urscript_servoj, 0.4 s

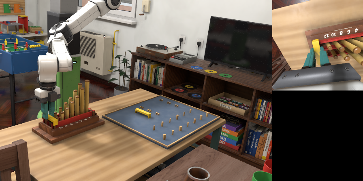R joints 94 61 -86 66 62 -82 -28, 585 -562 94, 0 1 -100, 0 100 1, 19. Torso joints 541. Base. Camera 1621 -1225 658, -61 72 -33, 74 66 8
servoj([1.6434, 1.0591, -1.4940, 1.1440, 1.0780, -1.4311, -0.4841])
rq_move(204)
set_torso([0.541])
set_base([0.000, 0.000, 0.0000])

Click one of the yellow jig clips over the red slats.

servoj([1.6381, 1.0513, -1.4963, 1.1288, 1.0711, -1.4169, -0.4916])
rq_move(254)
